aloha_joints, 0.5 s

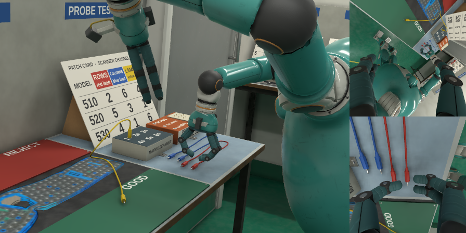R joints 86 37 -75 101 75 -81 -108, 438 -20 32, 5 6 -100, -98 -17 -6, 20, tips 0 -19 130, 12 18 130, -12 18 131. L joints 82 129 -60 102 -29 91 -40, 307 421 367, 10 -56 -82, 71 -54 45, 126, tips 0 75 145, 12 -74 147, -12 -74 147. Torso joints 458. Base. Camera -291 1177 542, 55 -79 -27, -81 -58 8
[1.431, 2.243, -1.040, 1.774, -0.511, 1.595, -0.691, 1.00, 0.000, 0.075, 0.145, 0.012, -0.074, 0.147, -0.012, -0.074, 0.147, 1.501, 0.653, -1.313, 1.769, 1.308, -1.411, -1.885, 0.16, 0.000, -0.019, 0.130, 0.012, 0.018, 0.130, -0.012, 0.018, 0.131, 0.458, 0.000, 0.000, 0.000]

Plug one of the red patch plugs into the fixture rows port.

[1.431, 2.243, -1.039, 1.774, -0.511, 1.595, -0.690, 1.00, 0.000, 0.075, 0.145, 0.012, -0.074, 0.147, -0.012, -0.074, 0.147, 1.456, 0.656, -1.345, 1.776, 1.227, -1.361, -1.874, 0.16, 0.000, -0.020, 0.130, 0.012, 0.017, 0.130, -0.012, 0.019, 0.130, 0.458, 0.000, 0.000, 0.000]
